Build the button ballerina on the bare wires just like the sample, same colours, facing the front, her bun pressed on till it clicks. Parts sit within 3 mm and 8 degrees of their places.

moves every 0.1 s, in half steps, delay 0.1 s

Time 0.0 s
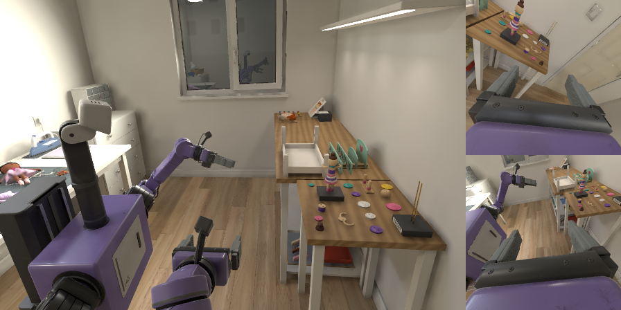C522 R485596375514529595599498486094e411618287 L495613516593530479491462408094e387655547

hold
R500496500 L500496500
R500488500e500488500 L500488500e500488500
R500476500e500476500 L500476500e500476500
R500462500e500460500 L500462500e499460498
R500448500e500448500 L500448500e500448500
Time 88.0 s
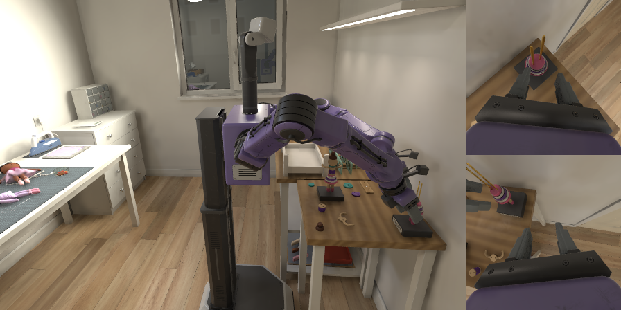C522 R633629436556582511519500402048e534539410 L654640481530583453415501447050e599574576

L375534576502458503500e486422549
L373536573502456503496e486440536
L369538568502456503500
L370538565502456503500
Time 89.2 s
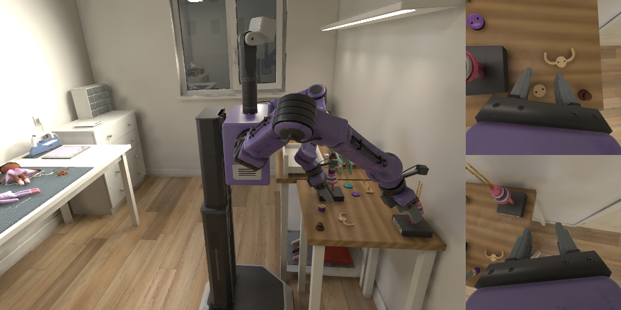C522 R633629436556582511519500402048e534539410 L596657511549585482467499406046e597559582

L468512513501490502500
hold
hold
hold
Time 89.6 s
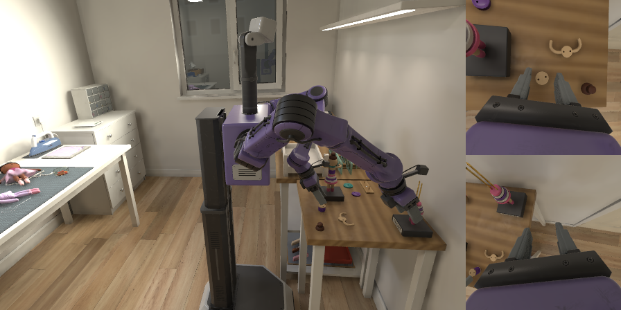C522 R633629436556582511519500402048e534539410 L590659513550586485473499404046e597560577

hold
L503518498
L508536497
L510554498
L510560498502500499500
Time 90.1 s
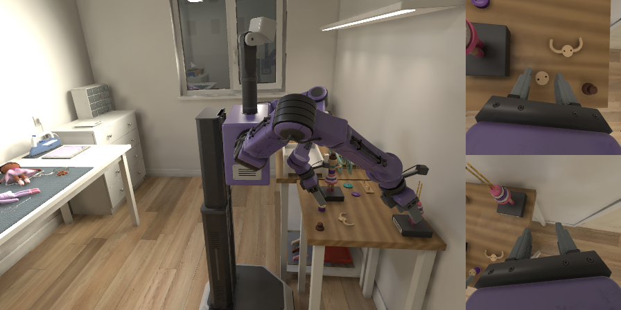C522 R633629436556582511519500402048e534539410 L590661513549586486473500404046e597562577

L506550498
L503536500
hold
L500508500
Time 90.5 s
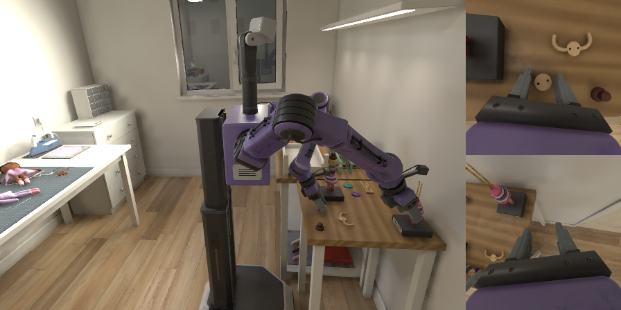C522 R633629436556582511519500402048e534539410 L592670512550586486473500404046e598567574

L500502500
L500500500500500500460
L500500500500500500460
L500500500500500500467
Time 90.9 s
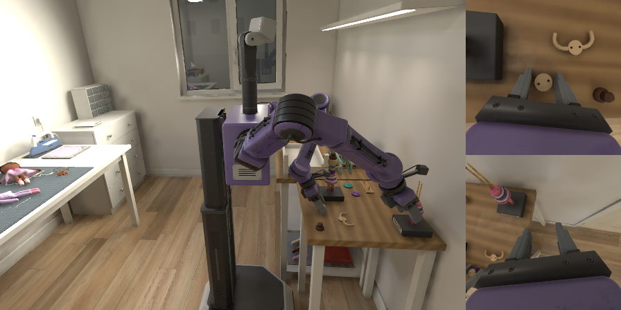C522 R633629436556582511519500402048e534539410 L592671512550586486473500404033e598568573

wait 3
L503490498
L511480495
L531462485498504501500
L550446474498508501500
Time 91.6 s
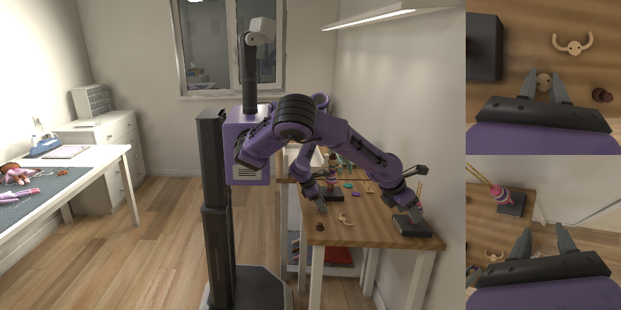C522 R633629436556582511519500402048e534539410 L592670512550586486473500404028e598568574

L576432461500512500500
L594422453500514500500
L607418447500516500500
L612416443500516500500e492466523
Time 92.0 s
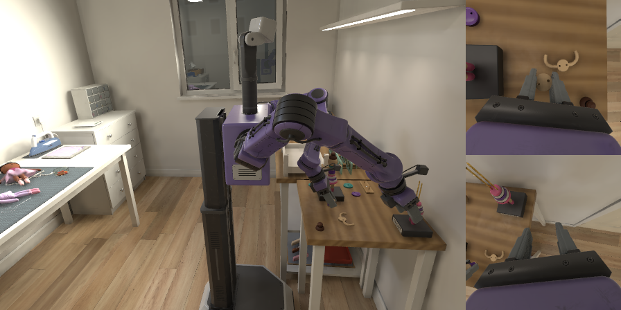C522 R633629436556582511519500402048e534539410 L602660507549586484468500405028e598562579

L613416442499518498500e492472513
L613414442499518498500
L613414442497518500500
L613414442498518501500
